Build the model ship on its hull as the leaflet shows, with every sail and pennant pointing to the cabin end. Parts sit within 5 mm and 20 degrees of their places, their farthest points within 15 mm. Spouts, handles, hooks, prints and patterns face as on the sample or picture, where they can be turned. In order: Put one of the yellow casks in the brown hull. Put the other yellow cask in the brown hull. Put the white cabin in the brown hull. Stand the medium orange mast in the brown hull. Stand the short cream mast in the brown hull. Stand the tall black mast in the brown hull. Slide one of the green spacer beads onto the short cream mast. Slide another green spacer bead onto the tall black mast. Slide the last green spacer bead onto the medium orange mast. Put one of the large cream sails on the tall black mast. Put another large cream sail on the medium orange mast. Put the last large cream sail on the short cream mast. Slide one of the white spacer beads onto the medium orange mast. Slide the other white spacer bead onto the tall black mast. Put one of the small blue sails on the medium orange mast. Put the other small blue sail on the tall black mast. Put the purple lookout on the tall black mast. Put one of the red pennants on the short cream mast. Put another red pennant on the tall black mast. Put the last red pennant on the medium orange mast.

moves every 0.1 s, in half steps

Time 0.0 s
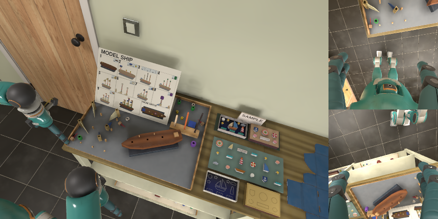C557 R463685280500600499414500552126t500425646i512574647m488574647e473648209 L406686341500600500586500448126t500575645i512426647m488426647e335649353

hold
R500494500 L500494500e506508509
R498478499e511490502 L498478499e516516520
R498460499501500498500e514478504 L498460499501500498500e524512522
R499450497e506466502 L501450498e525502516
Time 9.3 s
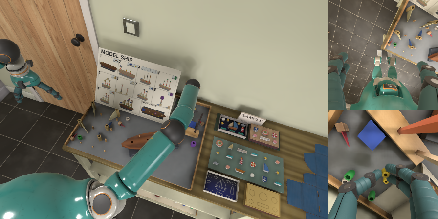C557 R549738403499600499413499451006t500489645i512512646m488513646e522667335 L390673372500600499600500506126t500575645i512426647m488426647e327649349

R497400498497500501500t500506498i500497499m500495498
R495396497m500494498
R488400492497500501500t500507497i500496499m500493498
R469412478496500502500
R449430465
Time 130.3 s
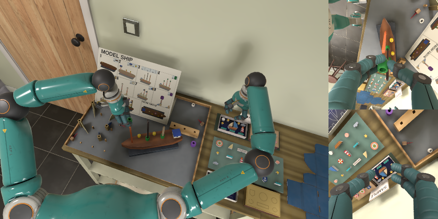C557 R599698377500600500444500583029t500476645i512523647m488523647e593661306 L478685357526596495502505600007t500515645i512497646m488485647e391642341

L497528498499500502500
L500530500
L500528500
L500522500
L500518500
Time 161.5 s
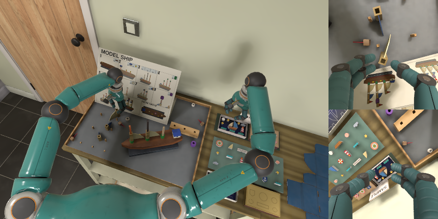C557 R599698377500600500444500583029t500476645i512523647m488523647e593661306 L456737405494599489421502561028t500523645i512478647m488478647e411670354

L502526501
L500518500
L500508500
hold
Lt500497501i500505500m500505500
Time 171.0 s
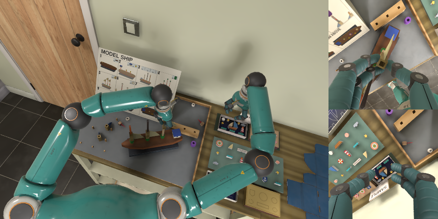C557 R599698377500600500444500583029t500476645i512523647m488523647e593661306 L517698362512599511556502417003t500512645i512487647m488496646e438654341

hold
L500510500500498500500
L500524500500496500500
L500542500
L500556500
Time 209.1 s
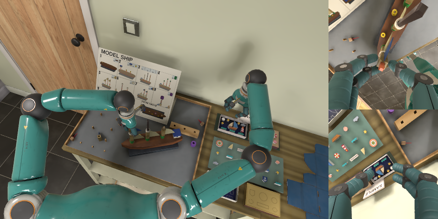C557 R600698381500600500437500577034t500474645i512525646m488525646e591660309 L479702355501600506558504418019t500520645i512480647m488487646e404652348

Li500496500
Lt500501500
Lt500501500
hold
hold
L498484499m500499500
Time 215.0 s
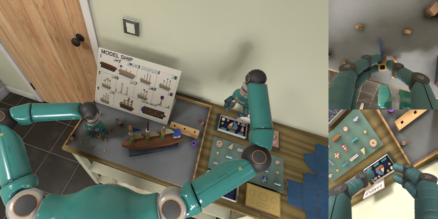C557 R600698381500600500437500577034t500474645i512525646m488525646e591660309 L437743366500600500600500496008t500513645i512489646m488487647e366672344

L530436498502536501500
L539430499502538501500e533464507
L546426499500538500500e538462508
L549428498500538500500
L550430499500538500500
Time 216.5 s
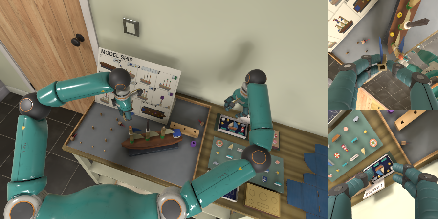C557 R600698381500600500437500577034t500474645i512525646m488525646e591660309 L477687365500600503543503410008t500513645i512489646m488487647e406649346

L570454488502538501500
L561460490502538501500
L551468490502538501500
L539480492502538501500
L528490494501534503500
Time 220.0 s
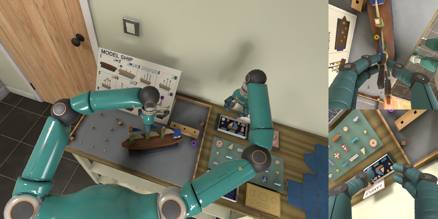C557 R600698381500600500437500577034t500474645i512525646m488525646e591660309 L499702359498600504499504400009t500513645i512489646m488487646e427657347

Lt500495498i500503499m500505498
Lt500501500i500501500m500501500
Lt500502500i500498500m500499500
Lt500503500i500497500m500497500
Lt500503500i500496500m500496500
Lt500507500i500491500m500493500
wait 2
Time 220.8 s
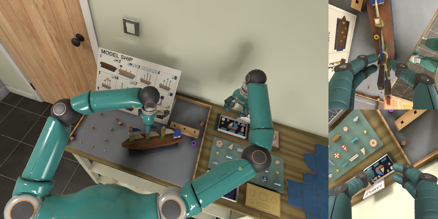C557 R600698381500600500437500577034t500474645i512525646m488525646e591660309 L499703359498600504499504400021t500520645i512482646m488481647e427657347

Lm500498500
hold
hold
hold
R489508495502504497500t500498500i500502500m500502500 L500484500
R476518489503506495500 L497464501
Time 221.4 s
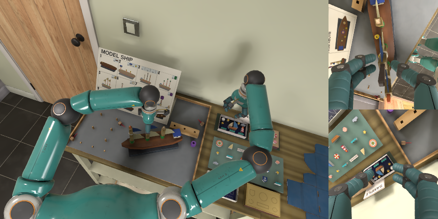C557 R599699380501600501438500578035t500474645i512525647m488526646e591660308 L499702359498600504499504400027t500522645i512478646m488478647e427656347

R463538481503506495500 L488444500
R453560477503506495500 L473434501500498500500
R444578473503508495500 L443442506500486500500e452458490
R437584469503508495500 L414462511498474499500e418458494
R431582467503506495500 L400482514499470497500e402476501
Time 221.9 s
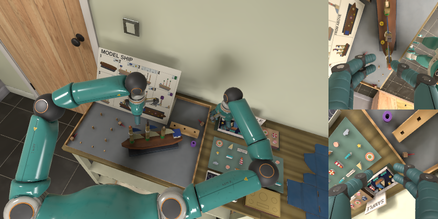C557 R584718373507600504443501582038t500472646i512527647m488527646e596665299 L485687361499600503512503401027t500523645i512478646m488478647e417647344

R429578466503506495500 L396496516499470497500e401494502
R427576465502506497500 L396504516498468499500
R429574463504506498500 L396506516498468499500
R432570465505506496500 L398508517498470499500
R441564469505508496500 L398508517497470501500
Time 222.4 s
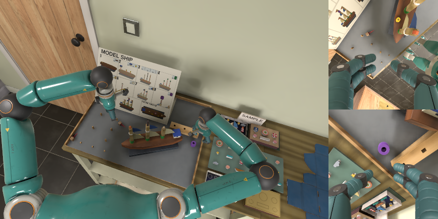C557 R567736365512599507448500585038t500472646i512527647m488527646e598667297 L460688366500600503537502407027t500522645i512478646m488478647e390648344

R458552477503508495500 L397510519497468501500e414508478
R472536484502506497500 L397512519500468500500e416508472
R485518493 L398514517500470500500e420512469
L399516516498470499500
L398518517498468499500
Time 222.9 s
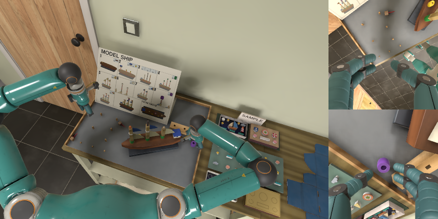C557 R561744361515599508451500587038t500472646i512527647m488527646e597667300 L430692371500600501564501423027t500523645i512478646m488478647e368652337

R500500500500500500500 L403528518499468502500
L409540515499470502500
L420554513498470499500
L444566509498468499500e460522474
L466572504499470502500
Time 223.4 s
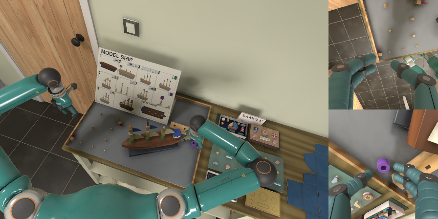C557 R560744361515599508451500587038t500472646i512527647m488527646e597667300 L411703375501600500582499443027t500522645i512478646m488478647e352659329

L486562503500482500500
L496546502500494500500
L499524502
hold
L501500498
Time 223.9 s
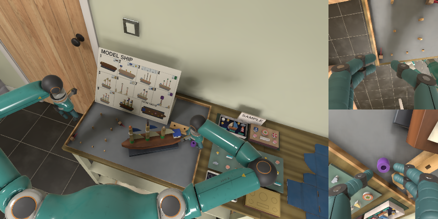C557 R561744362515599508451500587038t500472646i512527647m488527646e597667300 L409714375500600500586500450027t500522645i512478646m488478647e350662328

hold
hold
R500504500
R500510500
R501518498
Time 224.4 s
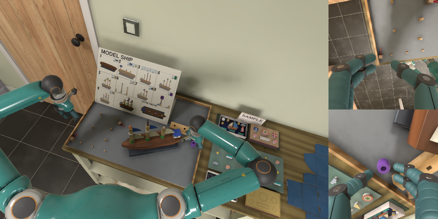C557 R561745361515599508451500587038t500472646i512527647m488527646e597667300 L409714375500600500586500449027t500522645i512478646m488478647e350662328

R500526500
R500530500
R500530500
R500518500
hold
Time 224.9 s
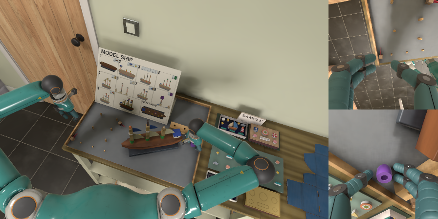C557 R561751361515599508451500587038t500472646i512527647m488527646e597668302 L409713375500600500586500449027t500522645i512478646m488478647e350662328

hold
Rt500504500i500496500m500496500
Rt500505500i500495500m500495500
Rt500505500i500495500
Rt500505500i500495500m500495500
Rt500505500i500495500m500495500
Rt500505500i500495500m500495500
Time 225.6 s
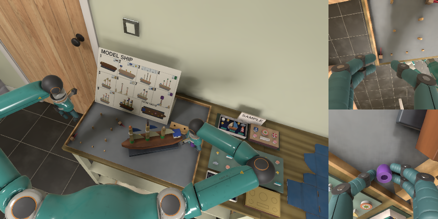C557 R561751361515599508451500587024t500479646i512520647m488521647e597668302 L409713375500600500586500449027t500522645i512478646m488478647e350662328

Rt500505500i500495500m500495500
Rt500502499i500499499m500499499
Rt500506497i500496498m500496498
Rt500510496i500493497m500493497
Rt500511496i500492498m500492498
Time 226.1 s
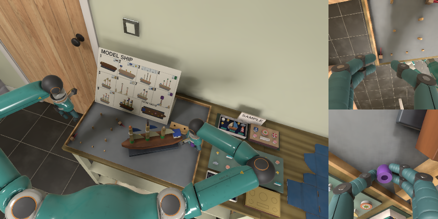C557 R561751361515599508451500587020t500481645i512518646m488519646e597668302 L409714375500600500586500449027t500522645i512478646m488478647e350662328

Rm500492498
hold
hold
R500484500
R500462500
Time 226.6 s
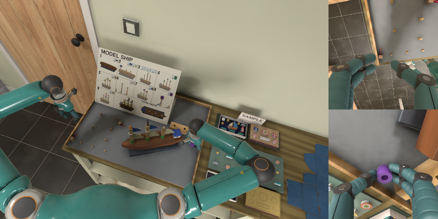C557 R561750361515599508451500587020t500482645i512518646m488519646e597668302 L409714375500600500586500449027t500522645i512478646m488478647e350662328

R496438500
R488422497
R473408497
R462404497e489476510
R447410494500492500500
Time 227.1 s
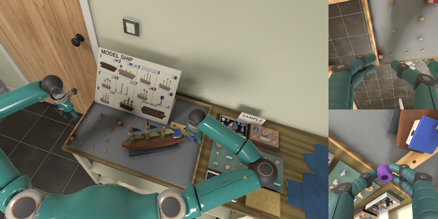C557 R556729361515599509451500587020t500482645i512518646m488519646e596665300 L409714375500600500586500449027t500522645i512478646m488478647e350662328

R433414493500482500500
R425422494499476502500
R423424498499476502500
R425422502499476502500
R430418505499476502500e459454538
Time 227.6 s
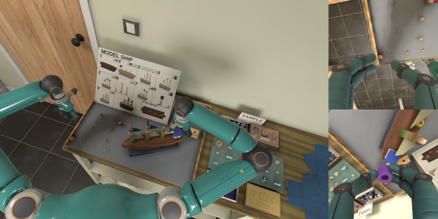C557 R538709360512599511437499577020t500482645i512518646m488519646e589656309 L409713375500600500586500449027t500522645i512478646m488478647e350662328

R434414507499476502500e457452534
R434414510499478502500e452454533
R428422508499478502500e448458536
R420430505501476503500e444458535
R418448502502476501500e442462534
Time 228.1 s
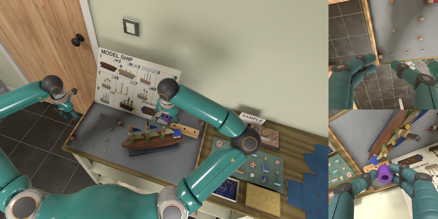C557 R519687363508599512421498562020t500482645i512518646m488519646e576644319 L409714375500600500586500449027t500522645i512478646m488478647e350662328

R422468499502478501500e444470531
R436490499500486500500e458480525
R456502498
R479506499
hold
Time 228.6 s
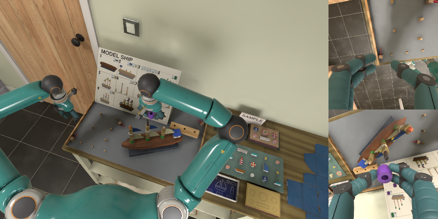C557 R502682363506599514414498551020t500482645i512518646m488519646e566639325 L409714375500600500586500449027t500522645i512478646m488478647e350662328

hold
R500500500
R498500499
R493502496
R489504491501500503500
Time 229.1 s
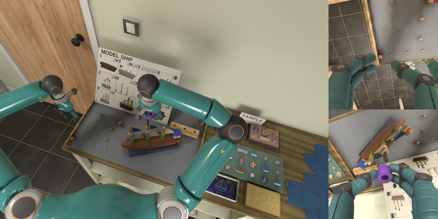C557 R501682362506599514414498551020t500482645i512518646m488519646e566639325 L409714375500600500586500449027t500522645i512478646m488478647e350662328

R486506489
R488508490
R492508495
R497510498
R500510500
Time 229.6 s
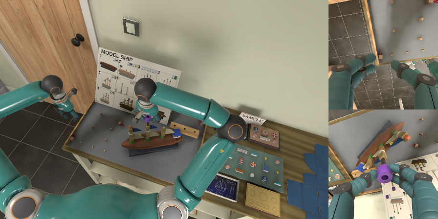C557 R499685360505599514414497551020t500482645i512518646m488519646e565639325 L409713375500600500586500449027t500522645i512478646m488478647e350662328

R502510501
R500514500
R500516500
R500512500
hold
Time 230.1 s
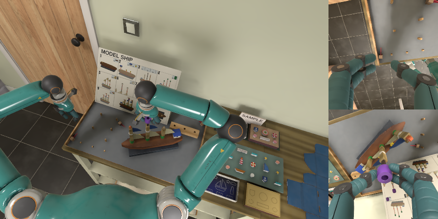C557 R499688360505599514414497551020t500482645i512518646m488519646e566640326 L409713375500600500586500449027t500522645i512478646m488478647e350662328

hold
hold
R500508500
R500518500
R501530503
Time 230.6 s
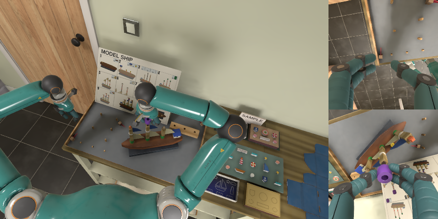C557 R499690360505599514414497551020t500482645i512518646m488519646e566641326 L409713375500600500586500449027t500522645i512478646m488478647e350662328

R501536503
R500532500
R500524500e503502499
R500512500
hold
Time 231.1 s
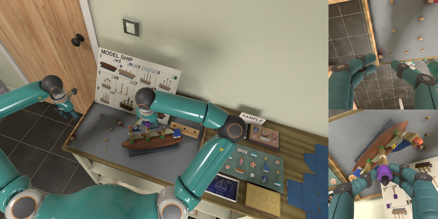C557 R499696360505599514414497551019t500482645i512518646m488519646e567642327 L409713375500600500586500449027t500522645i512478646m488478647e350662328

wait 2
R500502500t500504499i500496499m500496499
Rt500499500i500499500m500499500
Rt500498500i500502500m500502500
Rt500498500i500503500m500503500
Rt500497500i500504500m500504500
Rt500493500i500507500m500507500
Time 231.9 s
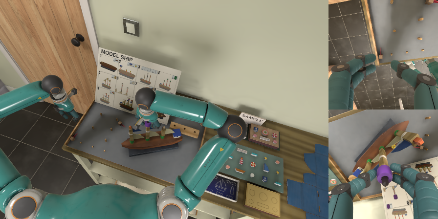C557 R499697360505599514414497551025t500479645i512521647m488522647e567642327 L409714375500600500586500449027t500522645i512478646m488478647e350662328

Rm500505500
hold
Rt500498500
hold
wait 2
R500482500
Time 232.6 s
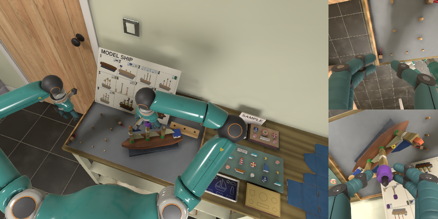C557 R499696360505599514414497551037t500472645i512527647m488527647e567642327 L409713375500600500586500449027t500522645i512478646m488478647e350662328

R500462504500498500500
R502446518497486498500
R506444535495472497500
R520480558495464497500
R539522576496464495500e507526514
